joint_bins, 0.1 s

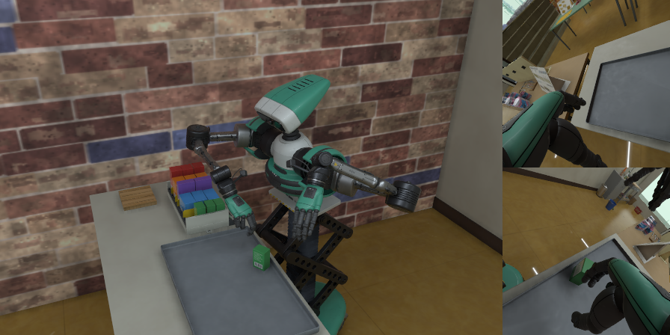R joints 106 18 -95 103 111 -53 -25, 363 131 946, 0 -2 -100, -24 97 -2, 51, tips 15 13 124, 23 79 126, 6 79 125, -10 40 66, -22 39 60. L joints 108 117 -59 144 88 -95 53, 299 402 1086, -1 1 -100, -87 -50 0, 96, tips 15 12 123, 21 -106 124, 4 -106 125, -13 -107 122, -28 -104 102. Torso joints 214. Base. Camera 1098 1378 1914, -47 -76 -44, -85 53 0

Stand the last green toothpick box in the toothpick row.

126 113 129 116 129 128 124 135 128 128 128 128 128 128 128 128 128 128 128 128 128 128 128 128 128 128 128 128 128 128 255 128 128 128 128 128 128 128 128 128 128 128 128 128 128 128 128 128 128 128
